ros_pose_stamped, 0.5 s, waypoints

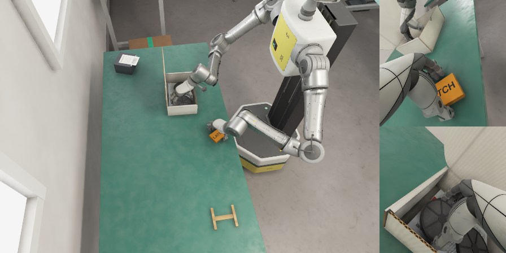R 653 44 28, 0 0 -100, 99 12 0, 94, tips 9 -8 133, 25 101 136, 7 103 135, -11 99 131. L 482 281 16, 0 -1 -100, -51 86 0, 78, tips 11 -4 134, 25 -98 135, 6 -98 135, -11 -99 131. Base. Camera 785 1025 1296, -10 -53 -84, -99 16 1
right_pose: {position: {x: 0.6532, y: 0.0444, z: 0.0277}, orientation: {x: 0.665, y: 0.747, z: 0.001, w: 0.003}}
right_gripper: {position: 0.0942}
right_thumb: {thumb_x: 0.0091, thumb_y: -0.0079, thumb_z: 0.1332}
right_index: {index_x: 0.0248, index_y: 0.1014, index_z: 0.1358}
right_middle: {middle_x: 0.0068, middle_y: 0.1035, middle_z: 0.1355}
right_ring: {ring_x: -0.0108, ring_y: 0.0988, ring_z: 0.1312}
left_pose: {position: {x: 0.4820, y: 0.2814, z: 0.0155}, orientation: {x: 0.267, y: -0.964, z: 0.003, w: 0.003}}
left_gripper: {position: 0.0781}
left_thumb: {thumb_x: 0.0109, thumb_y: -0.0037, thumb_z: 0.1338}
left_index: {index_x: 0.0247, index_y: -0.0983, index_z: 0.1354}
left_middle: {middle_x: 0.0062, middle_y: -0.0976, middle_z: 0.1349}
left_ring: {ring_x: -0.0113, ring_y: -0.0991, ring_z: 0.1315}
base: {forward: 0.0000, left: 0.0000, turn_left: 0.000}

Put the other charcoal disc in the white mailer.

right_pose: {position: {x: 0.6531, y: 0.0442, z: 0.0272}, orientation: {x: 0.665, y: 0.747, z: -0.001, w: 0.002}}
right_gripper: {position: 0.0984}
right_thumb: {thumb_x: 0.0089, thumb_y: -0.0103, thumb_z: 0.1337}
right_index: {index_x: 0.0250, index_y: 0.1031, index_z: 0.1359}
right_middle: {middle_x: 0.0068, middle_y: 0.1052, middle_z: 0.1358}
right_ring: {ring_x: -0.0109, ring_y: 0.1005, ring_z: 0.1315}
left_pose: {position: {x: 0.4821, y: 0.2815, z: 0.0157}, orientation: {x: 0.263, y: -0.965, z: 0.001, w: 0.001}}
left_gripper: {position: 0.0462}
left_thumb: {thumb_x: 0.0132, thumb_y: -0.0176, thumb_z: 0.1338}
left_index: {index_x: 0.0247, index_y: -0.0840, index_z: 0.1354}
left_middle: {middle_x: 0.0066, middle_y: -0.0838, middle_z: 0.1349}
left_ring: {ring_x: -0.0113, ring_y: -0.0824, ring_z: 0.1315}
base: {forward: 0.0000, left: 0.0001, turn_left: 0.000}
